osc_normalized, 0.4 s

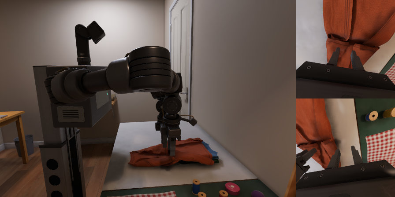R 473 -203 127, -1 9 -100, 10 -99 -9, 35. L 454 -30 73, 0 0 -100, 11 -99 0, 35. Base. Camera 403 -848 468, -3 98 -18, 100 3 -2

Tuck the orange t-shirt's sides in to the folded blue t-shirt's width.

[0.000, 0.000, 0.000, 0.000, 0.000, 0.000, 0.37, 0.003, -0.014, -0.083, 0.102, 0.004, -0.001, 0.45, 0.000, 0.000, 0.000]
